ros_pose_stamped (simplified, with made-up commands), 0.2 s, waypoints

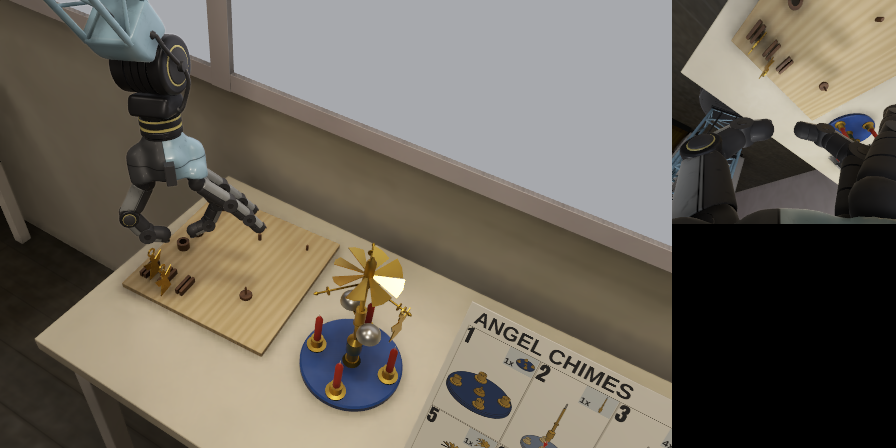R 649 -151 173, -23 -11 -97, 42 -91 1, 24, tips 0 -25 158, 30 125 157, 0 23 160, -30 124 157. Camera 24 -406 852, 72 1 -70, 10 -99 9
pose: {position: {x: 0.6489, y: -0.1506, z: 0.1732}, orientation: {x: 0.969, y: 0.211, z: -0.126, w: 0.031}}
gripper: {position: 0.0239}
thumb: {thumb_x: 0.0000, thumb_y: -0.0246, thumb_z: 0.1577}
index: {index_x: 0.0303, index_y: 0.1249, index_z: 0.1567}
middle: {middle_x: 0.0000, middle_y: 0.0226, middle_z: 0.1598}
ring: {ring_x: -0.0303, ring_y: 0.1239, ring_z: 0.1573}

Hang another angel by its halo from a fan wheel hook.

pose: {position: {x: 0.6602, y: -0.1339, z: 0.1571}, orientation: {x: 0.945, y: 0.299, z: -0.124, w: 0.042}}
gripper: {position: 0.0243}
thumb: {thumb_x: 0.0000, thumb_y: -0.0251, thumb_z: 0.1577}
index: {index_x: 0.0303, index_y: 0.1244, index_z: 0.1564}
middle: {middle_x: 0.0000, middle_y: 0.0227, middle_z: 0.1598}
ring: {ring_x: -0.0303, ring_y: 0.1238, ring_z: 0.1573}
